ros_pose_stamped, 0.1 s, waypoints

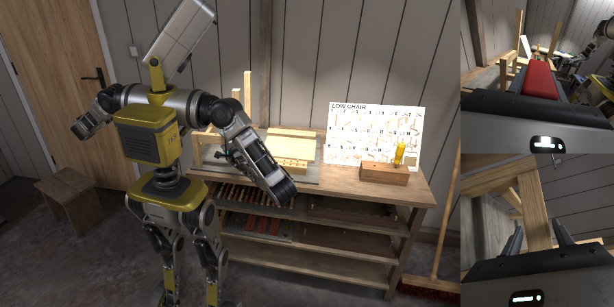R 339 -69 940, 68 73 0, 1 0 100, 58. L 394 302 1028, 16 -99 3, -99 -16 0, 42. Base. Camera -750 -577 1620, 78 34 -53, 37 -93 -4
right_pose: {position: {x: 0.3393, y: -0.0694, z: 0.9398}, orientation: {x: 0.262, y: 0.658, z: 0.657, w: 0.257}}
right_gripper: {position: 0.0583}
left_pose: {position: {x: 0.3938, y: 0.3017, z: 1.0276}, orientation: {x: 0.529, y: -0.452, z: 0.547, w: 0.465}}
left_gripper: {position: 0.0418}
base: {forward: 0.0000, left: 0.0000, turn_left: 0.000}

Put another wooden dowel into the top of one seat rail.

right_pose: {position: {x: 0.3272, y: -0.0815, z: 0.9406}, orientation: {x: 0.265, y: 0.658, z: 0.658, w: 0.254}}
left_pose: {position: {x: 0.3936, y: 0.3025, z: 1.0283}, orientation: {x: 0.531, y: -0.454, z: 0.545, w: 0.463}}
left_gripper: {position: 0.0318}
